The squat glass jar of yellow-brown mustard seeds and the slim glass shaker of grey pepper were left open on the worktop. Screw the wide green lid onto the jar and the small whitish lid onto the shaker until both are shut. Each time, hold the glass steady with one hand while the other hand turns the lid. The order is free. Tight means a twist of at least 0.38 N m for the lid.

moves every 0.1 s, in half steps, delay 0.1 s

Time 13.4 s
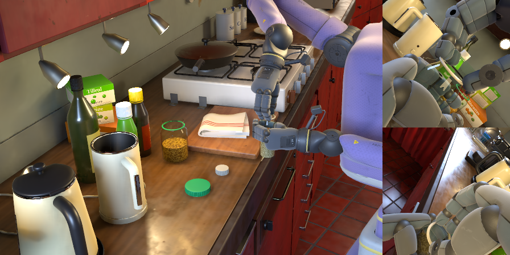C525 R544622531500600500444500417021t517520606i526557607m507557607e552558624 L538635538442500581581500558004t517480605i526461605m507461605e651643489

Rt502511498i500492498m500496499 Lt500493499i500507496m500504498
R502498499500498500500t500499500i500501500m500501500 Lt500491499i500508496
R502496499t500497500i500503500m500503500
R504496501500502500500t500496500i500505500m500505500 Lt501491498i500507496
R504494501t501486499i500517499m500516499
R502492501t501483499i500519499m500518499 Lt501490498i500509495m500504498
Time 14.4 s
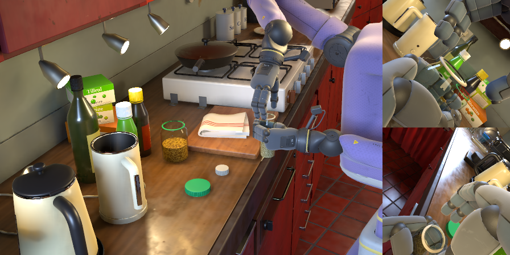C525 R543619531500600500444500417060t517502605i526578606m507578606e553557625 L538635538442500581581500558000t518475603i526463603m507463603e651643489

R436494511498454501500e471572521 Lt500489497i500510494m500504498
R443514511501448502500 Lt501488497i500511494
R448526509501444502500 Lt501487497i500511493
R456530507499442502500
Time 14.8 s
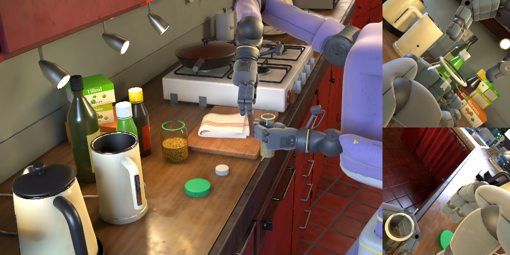C525 R531618533501600500472500404060t517502605i526578607m507578607e548570629 L538635539442500581581500558000t518474603i526464603m507464603e651643489

R460536506499440502500 Lt501487497i500512493m500505498
R466542506501438502500 Lt501486496
R473550506501434502500
R476556505499432502500 Lt501484496i500513492m500505498
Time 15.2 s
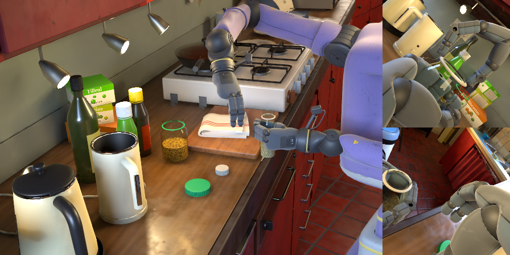C525 R521626535501600500516500401060t517502605i526578607m507578607e543577624 L538635538442500581581500558000t518474603i526464603m507464603e651643489

R476568505499426502500
R478580504499420502500 Lt501483495i500514491m500506497
R484588503499430502500
R488588503501446502500 Lt501481494i500514490
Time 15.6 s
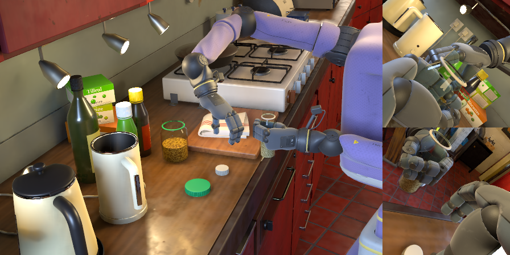C525 R516641536501600500565499424060t517502605i526578607m507578607e538580610 L538635538442500581581500558000t517474603i526464603m507464603e651643489

R495570504501468502500
R499548502 Lt502480493i500515489m500506497
R502524501
Lt502479493i500516489m500507497
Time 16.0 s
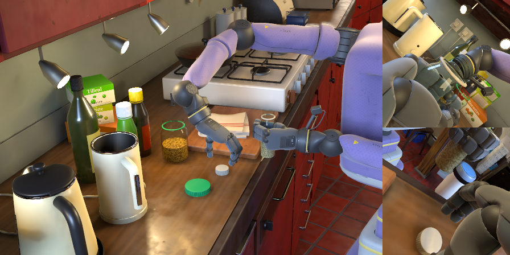C525 R513657536501600500582499443060t517502605i526578607m507578607e535587599 L538635538442500581581500558000t517473602i526465602m507465602e651643489

Lt502478492i500516488
hold
Lt502477491i500517487m500507496
R502500499
R501504498
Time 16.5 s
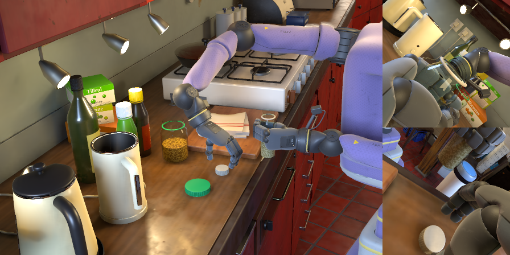C525 R513658536500600500582500443060t517502605i526578607m507578607e535587599 L538635538442500581581500558000t517472602i526465602m507465602e651643489

R503506497
R503506497
R501506498
R502506499
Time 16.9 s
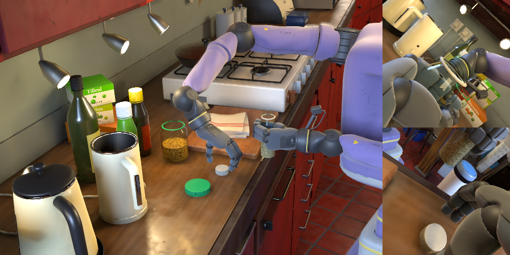C525 R513660535501600500582500443060t517502605i526578607m507578607e534588598 L538635538442500581581500558000t517472602i526465602m507465602e651643489

R504506501
R504508501e500498487
R504508501e500498485
R502506499499500502500e501496489
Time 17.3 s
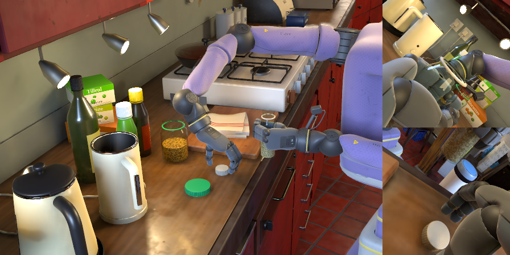C525 R513662535501600500582500443060t517502605i526578607m507578607e534589597 L538635538442500581581500558000t517472602i526465602m507465602e651643489

R502508501e500502492
R504506501e499502488
R504508501e500500487
R502506501e498504486
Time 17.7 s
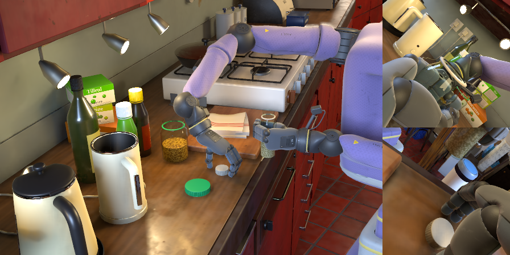C525 R513664535500600500582500443060t517502605i526578607m507578607e534588595 L538635538442500581581500558000t517472602i526465602m507465602e651643489

R504496501e499504496
R502496501
hold
hold
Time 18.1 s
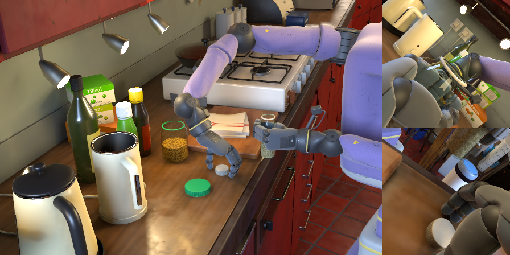C525 R513665535500600499582500443060t517502605i526578607m507578607e534588595 L538636538442500581581500558000t517472602i526465602m507465602e651643489

Ri500499500
hold
Rt500506500i500495500m500495500
Rt500513500i500488500m500488500
R502494501t500513500i500488500m500488500
Rt500511500i500488500m500488500
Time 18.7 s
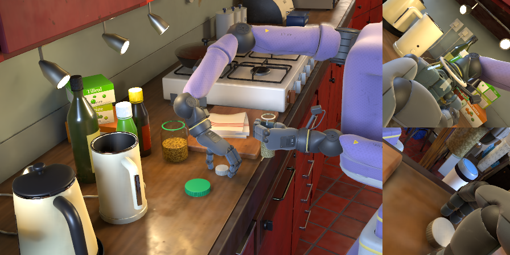C525 R513665535500600500582500443051t517507606i526574607m507574607e534588595 L538635538442500581581500558000t517472602i526465602m507465602e651643489

Rt500510500i500488500m500488500
Rt500509500i500489500m500489500
Rt501503499i500497499m500499499
Rt502520495i500489495m500495497
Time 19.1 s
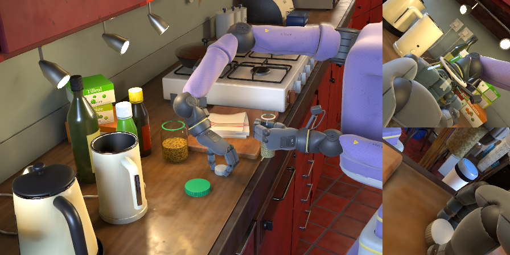C525 R513664535500600500582500443030t516515606i526561607m507561607e534588595 L538635538442500581581500558000t517472602i526465602m507465602e651643489

Rt504535487i500480490m500490495
Rt505537484i500475488m500487495
Rt506538484i500473488m500484495
Ri500472487
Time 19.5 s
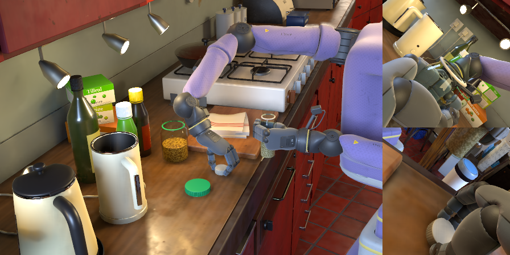C525 R513664535500600500582500443028t515518605i526562606m507562606e534588595 L538635538442500581581500558000t517472602i526465602m507465602e651643489

Rt506533488i500476490m500486496
Rt506528491i500480493m500489497
R504482501
R504462501
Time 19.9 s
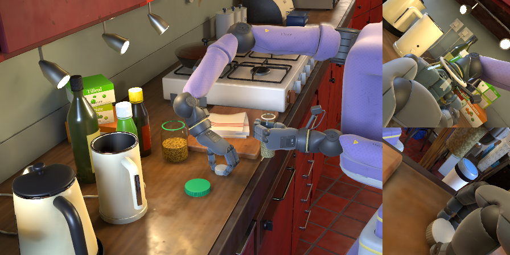C525 R513664535500600500582500443028t515518605i526561606m507561606e534588595 L538635538442500581581500558000t517472602i526465602m507465602e651643489

R506436500
R510414499
R516400499
R518394499502496499500
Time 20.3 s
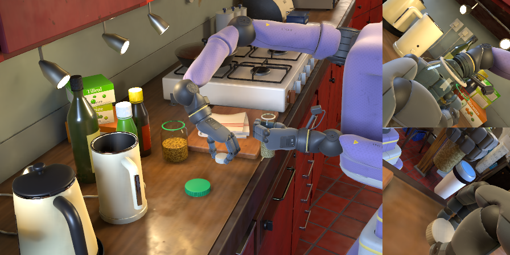C525 R514652535499600500582500443028t515518605i526562607m507562607e536582599 L538635538442500581581500558000t517472602i526465602m507465602e651643489

R520396498502470499500
R520404498500438500500t506530490i500478491m500487496
R520416496500420500500t507533487i500476489m500486495e509468431
R518428497500416500500t507537485i500473488m500484495
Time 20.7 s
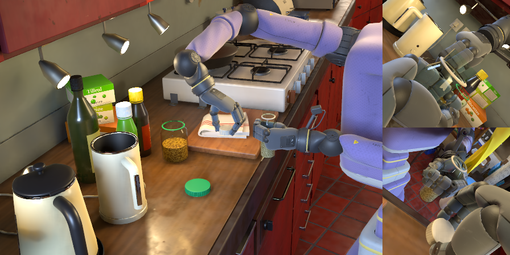C525 R517631535499600500593501463028t515518605i526562607m507562607e538574597 L538635538442500581581500558000t517472602i526465602m507465602e651643489

R522436498502414499500t507538483i500472487m500484494
R529444500502414499500
R537452497501416502500t508538483i500473487
R547458497501416502500e521464467
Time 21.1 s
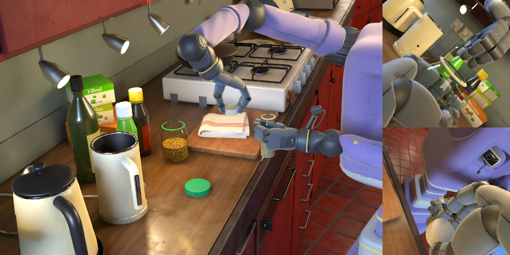C525 R521617534500600500597500526027t515518605i526561607m507561607e540568585 L538635538442500581581500558000t517472602i526465602m507465602e651643489

R558470493502414499500e527458471
R567482493502414499500e525462478
R571496494500424500500e517474487
R573504493500434500500
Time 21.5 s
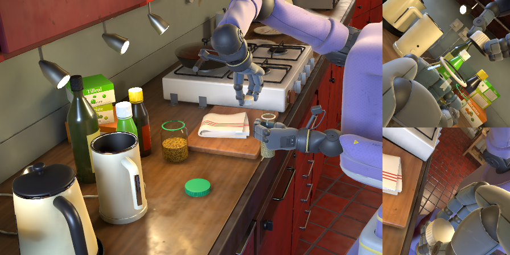C525 R532611533500600500562500578027t516518605i526561607m507561607e545560580 L538635538442500581581500558000t517472602i526465602m507465602e651643489

R557512496500458500500
R537518497500482500500
R516514499
hold
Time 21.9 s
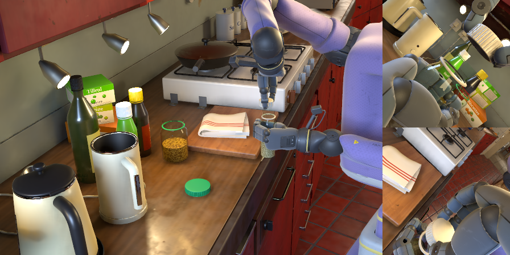C525 R544614531499600500533500594027t516518605i526561607m507561607e547557579 L538635538442500581581500558000t517472602i526465602m507465602e651643489

R504498501
hold
R504498501
R506500500
R509504502
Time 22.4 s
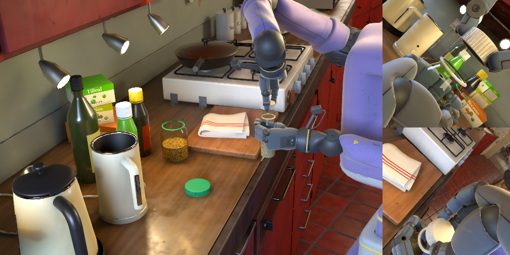C525 R544615531500600500533500594027t516518605i526561607m507561607e547558578 L538635538442500581581500558000t517472602i526465602m507465602e651643489

R507508502
R504508501
R504508501
R504508501
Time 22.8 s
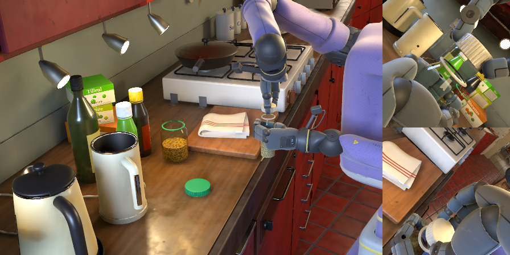C525 R545617531500600500533500594027t516518605i526561607m507561607e546558578 L538635538442500581581500558000t517472602i526465602m507465602e651643489

R502508501t509538483
R502508501
R504496501 L504496501
hold
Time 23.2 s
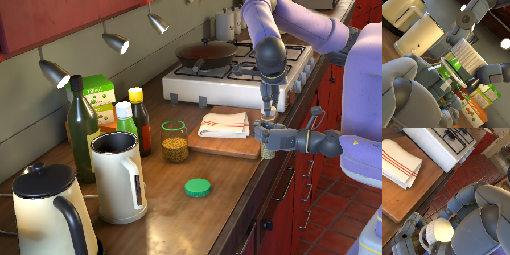C525 R545619531499600500533500594028t517518605i526561607m507561607e546559578 L538636538442500581581500558000t517472602i526465602m507465602e651643489

hold
hold
L502498499
hold
R502496501
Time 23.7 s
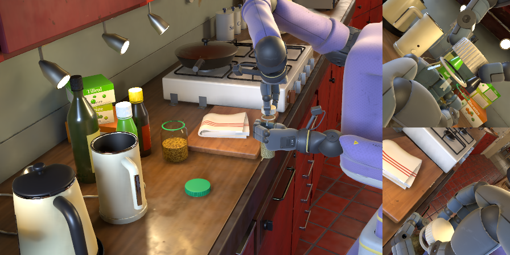C525 R545618531500600500533500594028t517518605i526561607m507561607e546559578 L538636538442500581581500558000t517472602i526465602m507465602e651643489

hold
R502496499
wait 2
R504500501
R502506501
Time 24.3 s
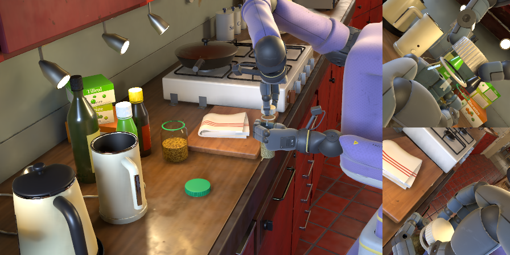C525 R545618531500600500533500594028t517518605i526561607m507561607e546559578 L538636538442500581581500558000t517472602i526465602m507465602e651643489

R502508501
R504508501
R504508501
R504510501
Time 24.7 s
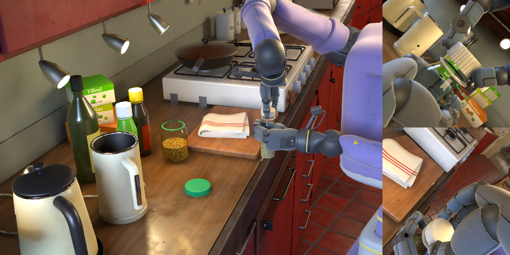C525 R545620531500600500533500594028t517518605i526561607m507561607e546559578 L538636538442500581581500558000t517472602i526465602m507465602e651643489

R504496501 L504496501
R502492501
hold
hold
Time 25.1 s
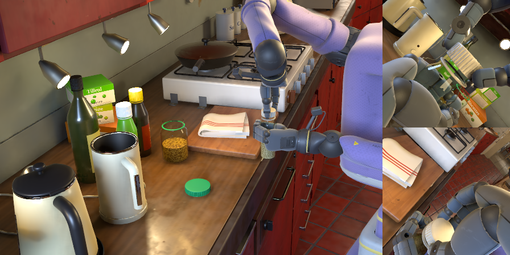C525 R545620531500600500533500594028t517518605i526561606m507561606e546559578 L538636538442499581581501558000t517472602i526465602m507465602e651643489

hold
hold
R504498501500504500500
R504498501500524500500
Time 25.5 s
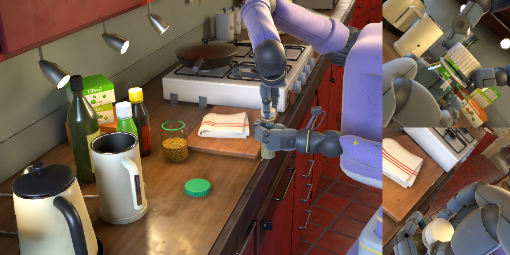C525 R545620531500600500534500594028t517518605i526561606m507561606e546560578 L538636538442500581581500558000t517472602i526465602m507465602e651643489

R502498499500550500500
R502500499498568501500 L502496499
R502500501498578501500
R502498501500582500500
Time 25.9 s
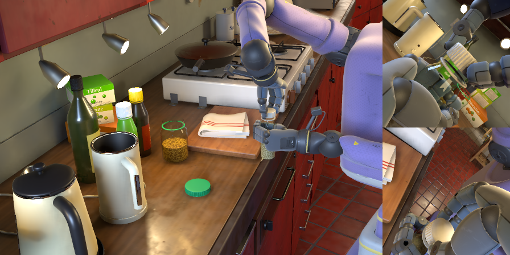C525 R545621531500600500567500574028t517518605i526561606m507561606e545561580 L538636538442500581581500558000t517472602i526465602m507465602e651643489

R504498501500582500500
R504498501500582500500
R504498501500582500500
R504498501500582500500
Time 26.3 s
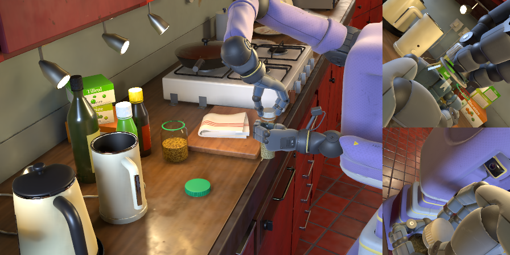C525 R545621531500600500598500522028t517518605i526561606m507561606e543562589 L538636538442500581581501558000t517472602i526466602m507465602e651644489

R504498501500580500500
R505498503500582500500
R505498503500582500500
R505500503500580500500
